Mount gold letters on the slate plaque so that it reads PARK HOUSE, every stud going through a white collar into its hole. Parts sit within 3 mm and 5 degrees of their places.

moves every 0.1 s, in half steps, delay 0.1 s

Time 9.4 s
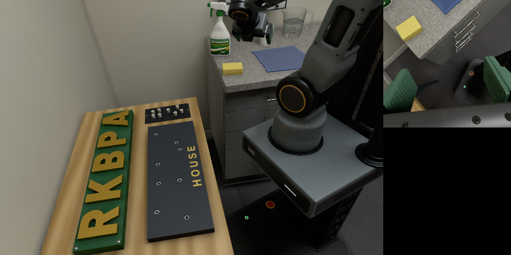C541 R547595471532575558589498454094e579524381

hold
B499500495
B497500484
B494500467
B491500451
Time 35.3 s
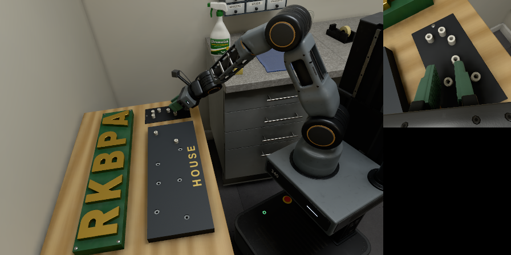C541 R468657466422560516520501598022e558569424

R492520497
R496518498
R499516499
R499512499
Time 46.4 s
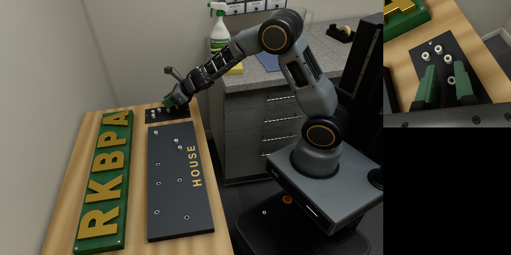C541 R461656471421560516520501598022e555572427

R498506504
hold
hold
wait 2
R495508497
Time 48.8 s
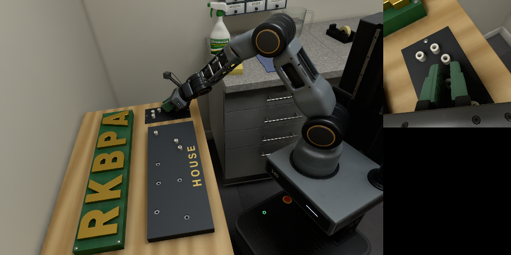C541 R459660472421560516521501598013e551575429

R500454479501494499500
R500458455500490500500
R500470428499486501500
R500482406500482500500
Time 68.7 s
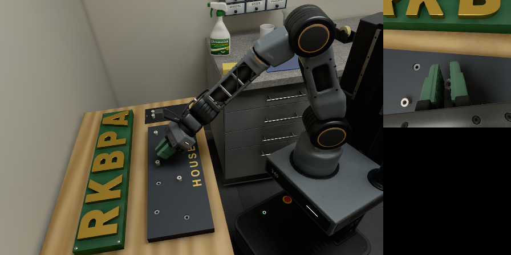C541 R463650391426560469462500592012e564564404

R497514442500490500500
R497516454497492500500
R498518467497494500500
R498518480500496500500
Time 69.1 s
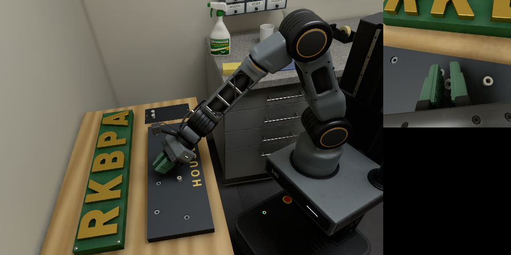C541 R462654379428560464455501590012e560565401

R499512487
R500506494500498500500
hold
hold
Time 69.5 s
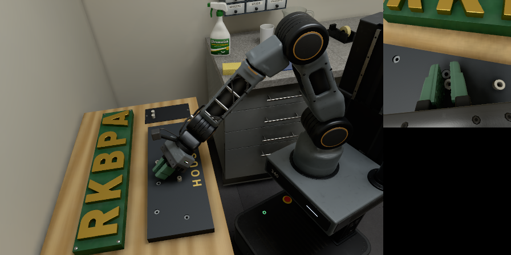C541 R462655377429560463454501589012e558566400

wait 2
R493500495
R487502488
R484506485
R485508486
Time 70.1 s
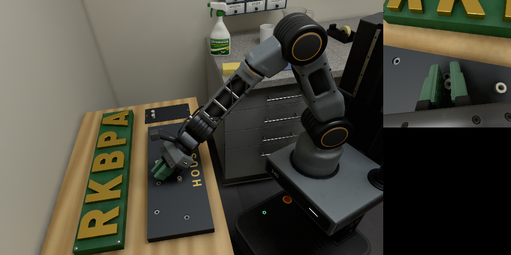C541 R461656376429560463454501589012e557566400

R491510490
R495510494
R499510499
R499508501
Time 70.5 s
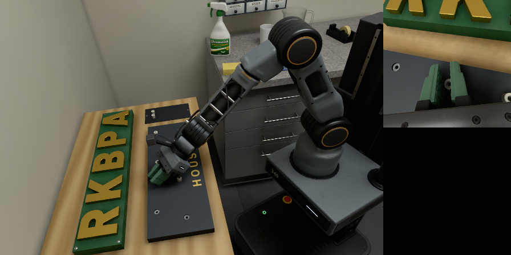C541 R459658374429560463454500589012e554568399

hold
hold
R500504500500500500510
hold
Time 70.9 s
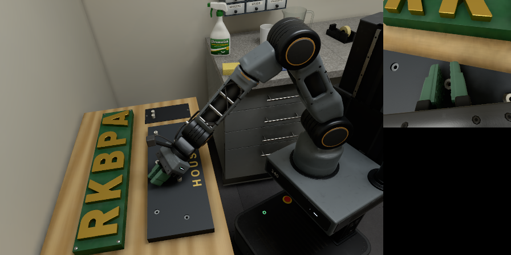C541 R459658374429560463454501589012e554568399

hold
hold
hold
hold
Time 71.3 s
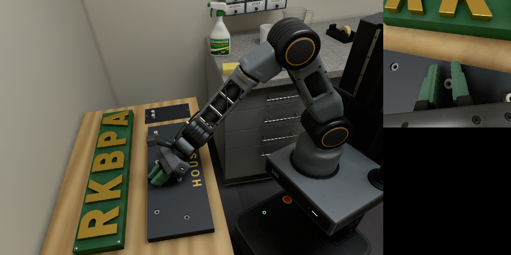C541 R459659374429560463454501589019e554568399

R500492500
R500482500
R498472507501502499500
R497466518501508499500
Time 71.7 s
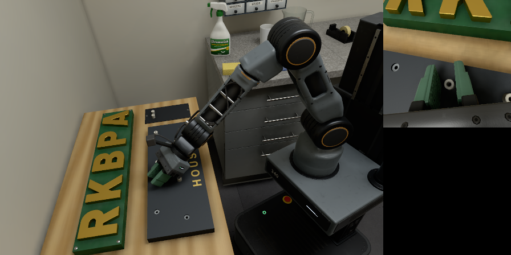C541 R459657374429560463454501589022e555568399

R493468538501514499500
R491476559501518499500
R488486580502524496500
R486496593502528493500
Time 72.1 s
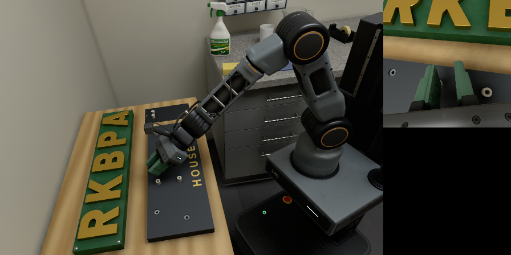C541 R457651381427561470462500593022e559565401

R485500598502532493500
R486500595500534494500
R487500591500536494500
R487500588500536494500
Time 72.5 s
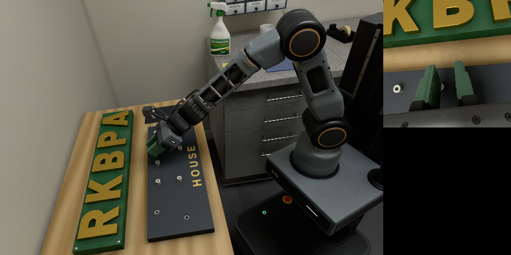C541 R454650401425565487484501599022e559565404

R489500587502536496500
R489498587501536499500
R489498587501536499500
R488498586501536501500
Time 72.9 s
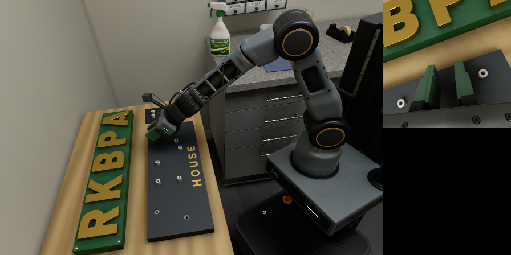C541 R452650420426567507510501599022e557567407

R489498587501536504500
R489498590502534506500
R487498591504534507500
R489500590504532507500
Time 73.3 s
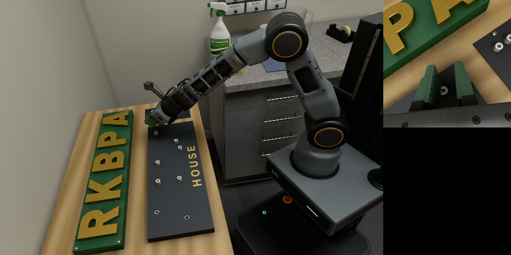C541 R449650439429566527535500594022e553569411

R489504584502530506500
R491510575502526506500
R493520559504520504500
R495526542503514503500
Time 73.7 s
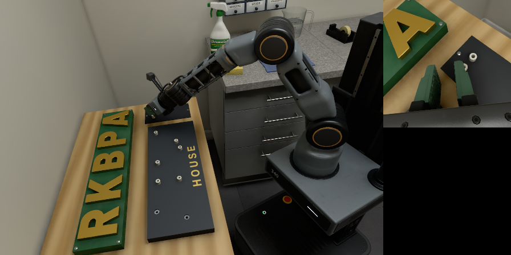C541 R447652457434562543555501584022e547573416

R497524530503510503500
R497520518503508503500
R498514510
R498506504
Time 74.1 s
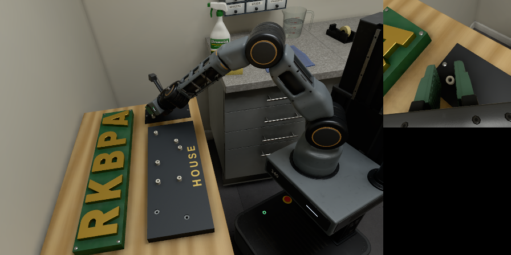C541 R446657464437560550562500578022e543577418

hold
hold
hold
R494508500
R490516501
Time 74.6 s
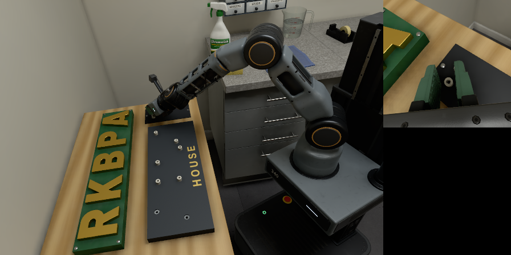C541 R446658465437559550562500578022e542577419

R491522502
R496520501
R500516500
R500510500
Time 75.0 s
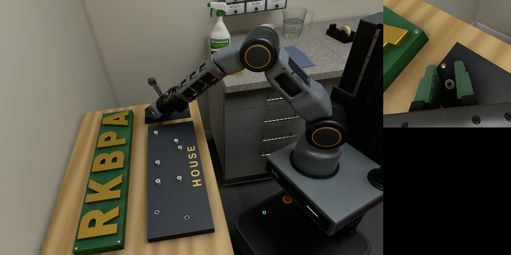C541 R444662465437560550562500578022e540580419

R500506500
hold
hold
R500500500500500500478
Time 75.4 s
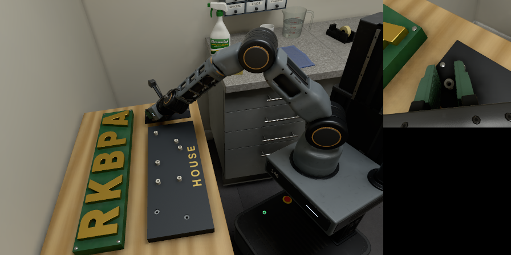C541 R444663465437559550562500578022e539580419

hold
hold
hold
hold
hold
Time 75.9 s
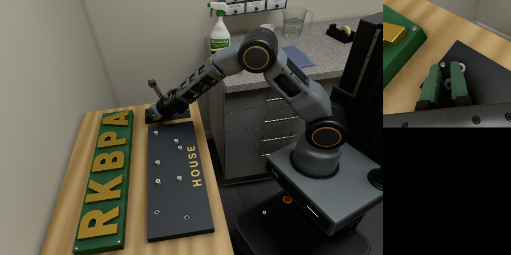C541 R444663465437559550562500578013e539580419

R500498500
R500488500
R501474499
R502458493500496500500
R501450483500492500500
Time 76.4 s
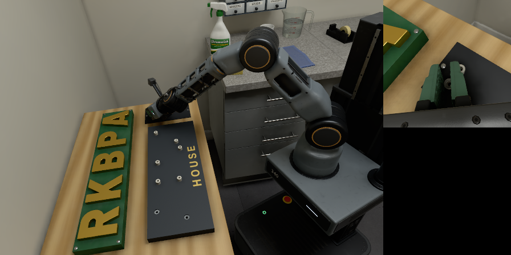C541 R444659465437559550562500578013e542578419

R505456458499484499500
R510466430499478496500
R513480406498472494500
R515494390495468491500
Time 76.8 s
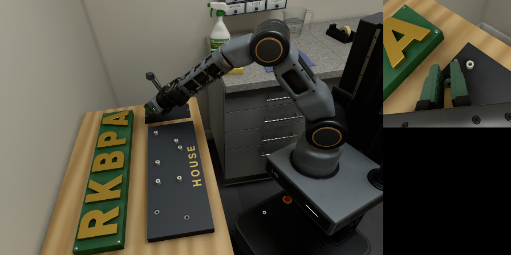C541 R446651457433560543554500584013e547573415

R517502389495464491500
R517502389496462493500
R516504395496462493500
R516504395498462494500
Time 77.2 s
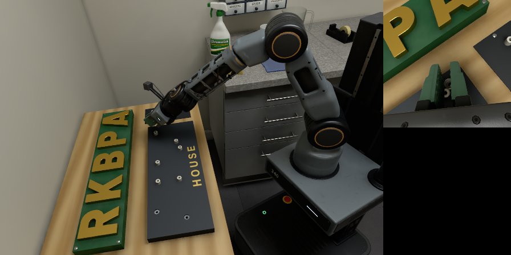C541 R449650433428565523531500595013e553568409

R516502398499462496500
R516502400499460499500
R515502402499460501500
R515502402499462501500
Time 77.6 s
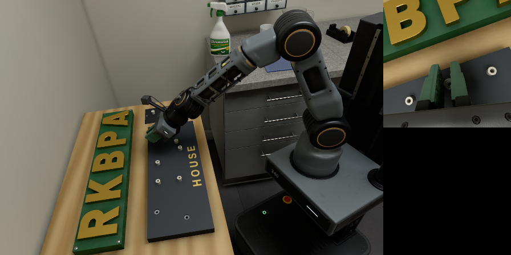C541 R453650411427568502503500600013e558566405

R516500400498462504500
R519502398498462504500
R518500393498462504500
R518500391500462506500
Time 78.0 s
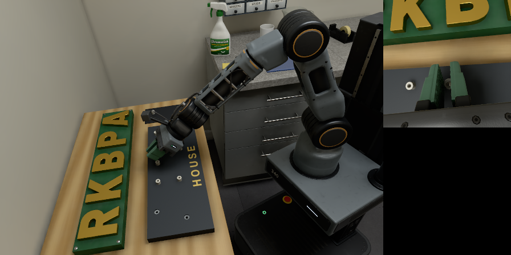C541 R456650390427566481475501597013e560565402

R518500399498466507500
R517502405497470505500
R515506415496474504500
R513510427496478504500
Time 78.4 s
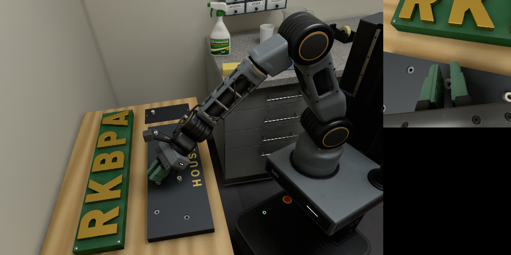C541 R460650368432562462452500588013e560565398

R509514444497484503500
R507518457499488501500
R506520471499492501500
R503516482499494501500
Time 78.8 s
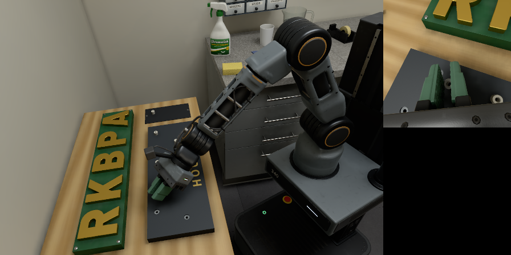C541 R463653355436560453441501581013e557567394

R502510490
hold
hold
hold
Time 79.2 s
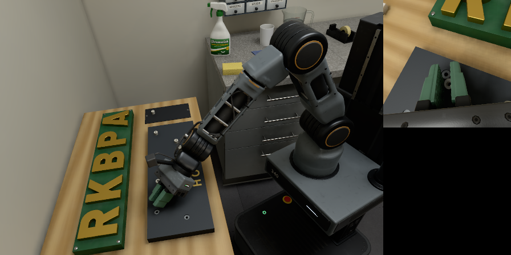C541 R463655352437560450439501579013e555568393

hold
hold
R501500501
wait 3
R493502493
R490502485
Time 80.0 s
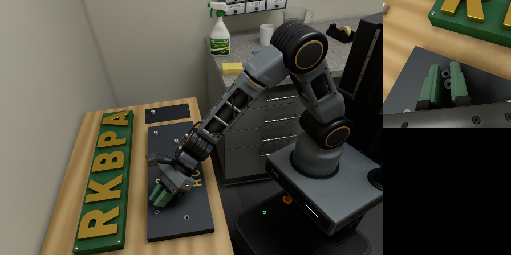C541 R463655353437560451439501579013e555568393

R488504484
R490506485
R492510488
R495510491
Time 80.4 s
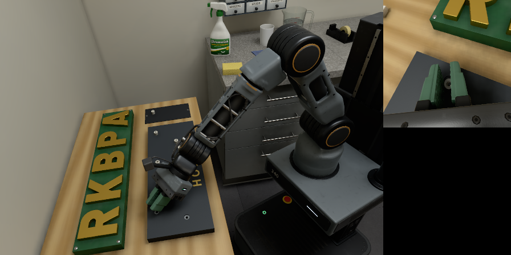C541 R461657349437560451439501579013e552570391

R497508497
R500508500
hold
R501504501
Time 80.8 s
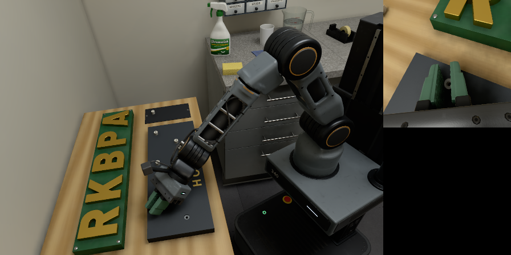C541 R460658349437559450439501579013e551570391

R501504501500500500500
hold
hold
R501504501501500499510
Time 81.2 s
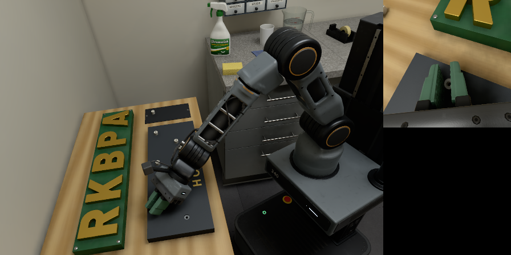C541 R460658349436559450439501579013e551570391

R501504501501500499509
hold
hold
hold
